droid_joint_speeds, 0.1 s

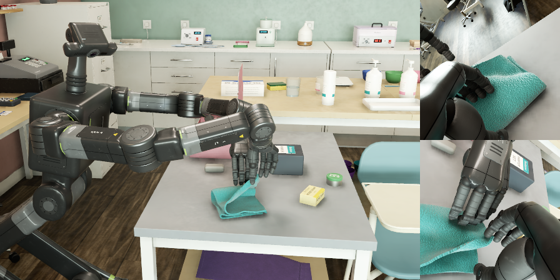R joints 102 24 -73 40 112 -89 -60, 647 -175 121, -7 0 -100, 18 98 -1, 40, tips 15 19 124, 21 74 125, 4 75 124, -12 75 122, -28 76 109. L joints 94 11 -75 64 103 -62 -36, 589 -83 73, 1 -12 -99, -13 98 -12, 56, tips 15 -11 124, 21 -82 125, 4 -83 125, -13 -83 122, -28 -85 109. Torso joints 184. Base. Camera 683 -1405 651, -13 94 -32, 99 13 -1

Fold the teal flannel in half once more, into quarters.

[-0.11, -0.09, 0.01, -0.34, -0.12, 0.15, -0.43, 0.57, 0.000, 0.000, 0.000, 0.000, 0.000, 0.000, 0.010, -0.005, 0.004, 0.000, 0.000, 0.000, 0.000, 0.000, 0.000, 0.00, 0.00, 0.00, 0.00, 0.00, 0.00, 0.00, 0.42, 0.000, 0.000, 0.000, 0.000, 0.000, 0.000, 0.000, 0.000, 0.000, 0.000, 0.000, 0.000, 0.000, 0.000, 0.000, 0.000, 0.000, 0.000, 0.00]
